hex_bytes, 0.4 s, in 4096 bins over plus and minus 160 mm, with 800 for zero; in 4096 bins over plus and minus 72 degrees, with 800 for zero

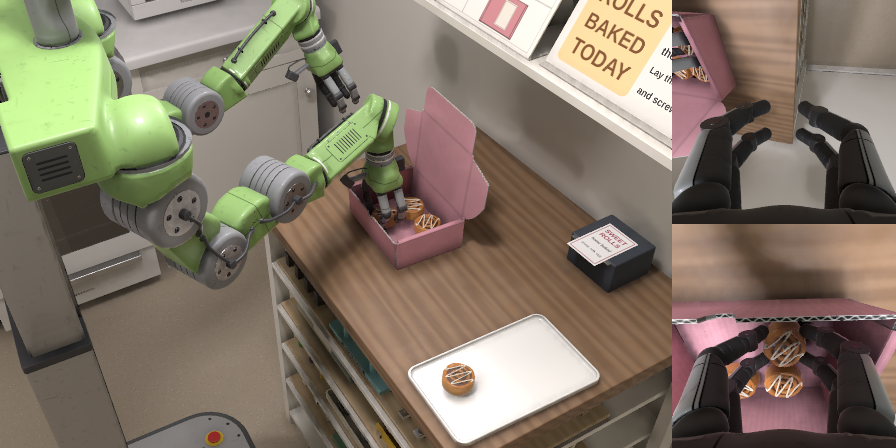R 70 1085 1309, 6 100 3, -43 0 90, 33, tips 18 -24 146, 18 25 147, -18 25 147, -18 -26 147. L -13 941 1545, 40 92 -3, -42 21 88, 30, tips 19 23 146, 18 -23 147, -18 -23 146, -18 23 147. Base. Camera 1973, -2 65 76, 100 3 0

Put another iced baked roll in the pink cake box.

7FF7E77FA800800800C04800800800800800800800800800800800800800800800800800800C38800800800800800800800800800800800800800800800
